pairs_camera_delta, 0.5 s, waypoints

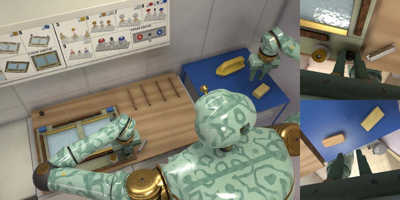R 443 -95 1163, -1 59 81, 99 -8 7, 28. L -94 213 1144, -1 59 81, 94 -28 21, 19. Base. Camera 1938, 1 -59 -81

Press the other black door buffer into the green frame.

R: position x=+0 y=+0 z=+0 | L: position x=+0 y=-3 z=-5 rotation rx=-0.2 ry=-0.2 rz=+0.2 grip=+10 | base forward=+0 left=+0 turn_left=+0.0
